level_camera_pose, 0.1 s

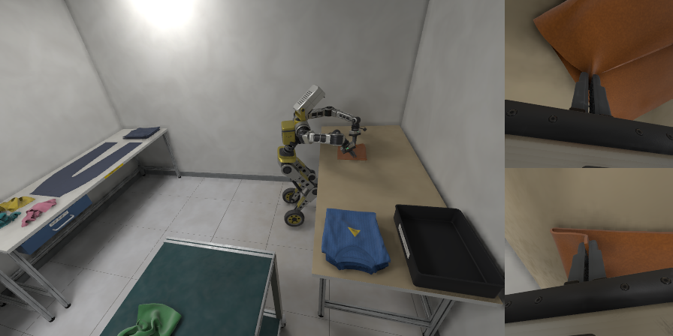R 721 1085 1716, 56 82 -15, -79 58 22, 3. L 797 1086 1932, -7 97 -25, -81 -20 -55, 4. Base. Camera 1913, -7 54 84, 99 13 0
R680771679556582485421558522003 L699771733493597475419480445004 B500500500

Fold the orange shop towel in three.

R680771679556582485421558522024 L699771733493597475419480445042
